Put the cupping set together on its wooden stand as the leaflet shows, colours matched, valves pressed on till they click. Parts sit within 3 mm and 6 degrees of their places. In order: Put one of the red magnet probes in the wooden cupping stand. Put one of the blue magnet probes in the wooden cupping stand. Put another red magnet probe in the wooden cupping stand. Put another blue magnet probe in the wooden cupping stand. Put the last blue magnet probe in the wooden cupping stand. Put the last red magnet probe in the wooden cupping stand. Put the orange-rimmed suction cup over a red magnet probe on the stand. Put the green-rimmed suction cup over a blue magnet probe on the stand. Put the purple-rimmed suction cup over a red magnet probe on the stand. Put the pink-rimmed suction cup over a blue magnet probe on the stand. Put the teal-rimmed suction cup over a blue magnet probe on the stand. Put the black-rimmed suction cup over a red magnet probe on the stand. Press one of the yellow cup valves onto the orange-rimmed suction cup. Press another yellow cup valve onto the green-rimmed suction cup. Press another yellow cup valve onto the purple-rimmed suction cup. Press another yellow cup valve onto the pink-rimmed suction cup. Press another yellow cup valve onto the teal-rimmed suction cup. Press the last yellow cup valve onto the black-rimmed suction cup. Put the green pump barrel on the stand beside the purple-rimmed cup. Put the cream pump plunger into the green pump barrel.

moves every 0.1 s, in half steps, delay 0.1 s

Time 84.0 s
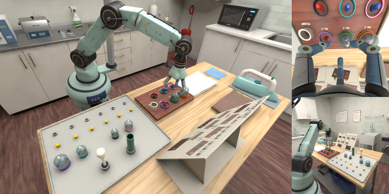C541 R548619403500600501599500512057t500462646i531518646m468518646e469533430

R415494432i504502501
R415498432t500499500m498501500
R413500432
R413500432500500500500
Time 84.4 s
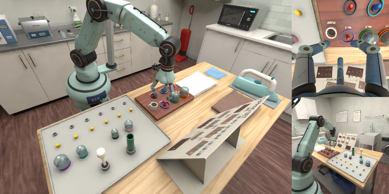C541 R529617388500600502599500512060t500462647i533519647m467519647e457526426

R413500432
R415500434
R415500432
R413500432
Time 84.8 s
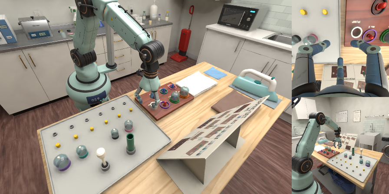C541 R510617374501600502599499512061t500462647i533519647m466519647e448521423

R413500432
R413500432
R415500432498500500500
R415500432
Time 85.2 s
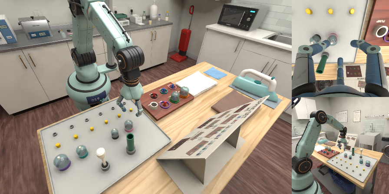C541 R491617359500600502599499512061t500462647i533519647m466519647e441520420

R413500432
R413500432
R413500432
R413502432
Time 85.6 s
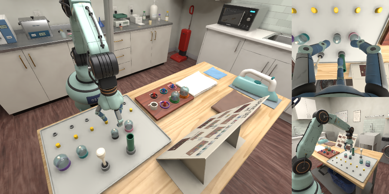C541 R472617344501600502599499512061t500462647i533519647m466519647e435521415

R415500432
R415500432
R413502432
R413506434498498500500
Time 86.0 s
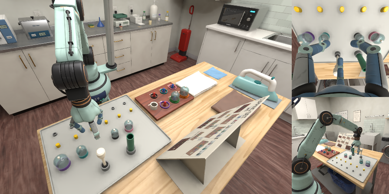C541 R453617329500600502599499512061t500462647i533519647m466519647e430525407

R415510434
R420520437
R427530444
R450536461
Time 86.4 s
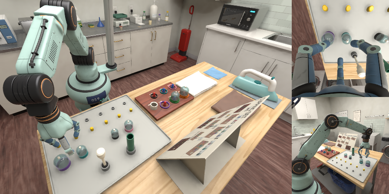C541 R434619315501600502599499513061t500462647i533519647m466519647e424531397

R472536478
R491522491
hold
hold
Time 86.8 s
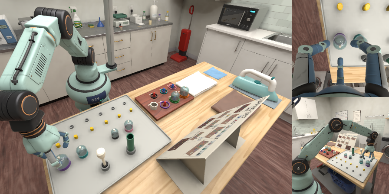C541 R427626309500600502599499513061t500462647i533519647m466519647e422537391

R500500500498502500500
hold
hold
R500516502
